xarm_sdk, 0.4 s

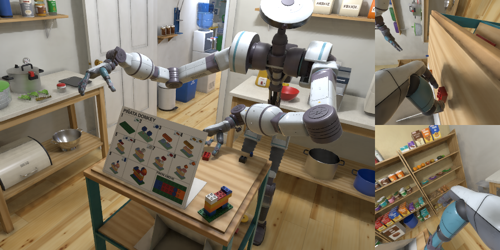R 680 -692 1145, 52 62 -59, 76 -65 0, 119, tips 21 -14 152, 30 130 154, 6 130 155. L 507 -152 903, 78 17 -60, -21 98 0, 24, tips 21 -28 153, 22 -89 154, 9 -54 92. Base. Camera 1573 311 1628, -78 -43 -45, -51 86 6
right.set_servo_cartesian([680.2, -691.7, 1145.2, 179.9, -53.8, 49.9])
right.set_gripper_position(850)
right.move_thumb(21.3, -13.6, 151.9)
right.move_index(29.9, 129.6, 153.6)
right.move_middle(5.8, 130.3, 154.5)
left.set_servo_cartesian([506.8, -151.7, 902.7, 179.8, 53.4, -168.2])
left.set_gripper_position(168)
left.move_thumb(21.1, -27.5, 153.2)
left.move_index(22.2, -88.9, 154.4)
left.move_middle(8.9, -54.1, 92.4)
base.move(0.0, 0.0, 0.0)

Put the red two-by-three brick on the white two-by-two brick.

right.set_servo_cartesian([680.3, -691.9, 1145.3, 179.9, -53.8, 49.9])
right.move_thumb(21.2, -13.5, 151.9)
right.move_index(30.0, 129.5, 153.6)
right.move_middle(5.7, 130.2, 154.5)
left.set_servo_cartesian([511.0, -150.8, 892.3, 179.8, 53.4, -168.2])
left.set_gripper_position(107)
left.move_thumb(21.2, -32.7, 153.2)
left.move_index(22.3, -82.6, 154.5)
left.move_middle(8.9, -54.1, 92.5)
